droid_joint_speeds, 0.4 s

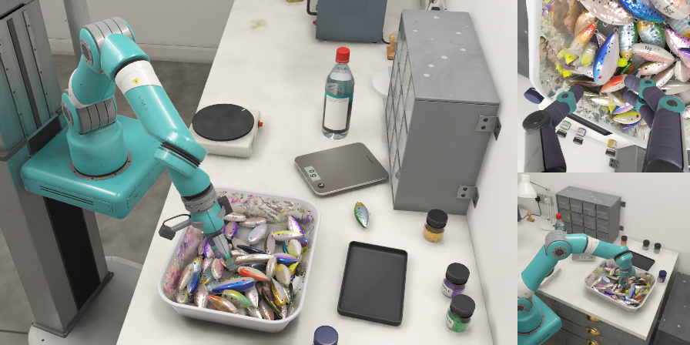R joints 32 32 86 -153 -51 19, 505 -238 100, 35 -3 -94, -65 71 -27, 42, tips 0 -29 122, 10 27 123, -10 27 123. Torso joints 523. Camera 844 -917 936, -29 71 -64, 93 38 0

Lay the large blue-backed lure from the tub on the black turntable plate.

[-0.05, 0.15, 0.03, -0.11, 0.24, -0.04, 0.61, 0.000, 0.000, 0.000, 0.000, 0.000, 0.000, 0.000, 0.000, 0.000, 0.000]
